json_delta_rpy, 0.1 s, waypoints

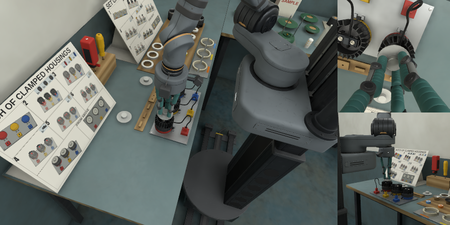R 365 111 902, 1 -1 -100, -87 50 -2, 22. Base. Camera 275 607 1521, 10 -62 -78, -96 -27 10

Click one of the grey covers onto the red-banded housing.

{"arm": {"position": {"x": -1.7, "y": 1.6, "z": -3.7}, "rotation": {"roll": 0.2, "pitch": 0.4, "yaw": -0.8}, "grip": 0.10}, "base": {"forward": 0.1, "left": 0.7, "turn_left": 0.0}}
